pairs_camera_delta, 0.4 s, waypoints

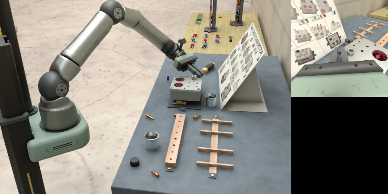R 245 -104 1555, 63 63 -45, -75 32 -58, 9. Base. Camera 746, -4 -88 -47

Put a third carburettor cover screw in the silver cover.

position x=+0 y=+0 z=+0 grip=+15 | base forward=+0 left=+0 turn_left=+0.0
